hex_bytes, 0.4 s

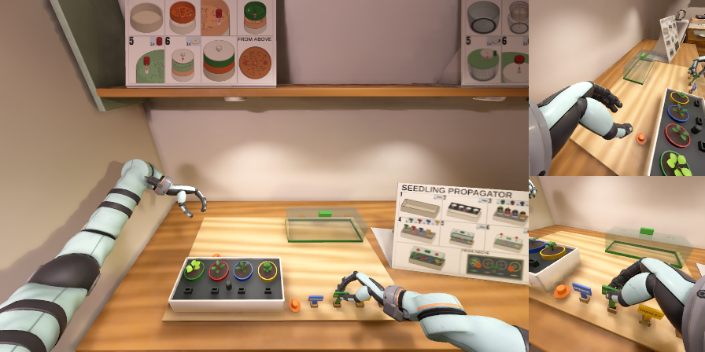R 208 517 251, -65 76 3, 4 0 100, 0, tips 13 33 104, 18 45 105, 4 45 105. L -224 396 445, 44 76 -48, -64 -11 -76, 32, tips 12 -17 104, 18 -61 105, 4 -62 105. Base. Camera 596, 0 51 86, 100 0 0

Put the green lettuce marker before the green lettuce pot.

ADB85A65D800800800FFF800800800800800800800800800800800800800800800996800800800800800800800800800800800800
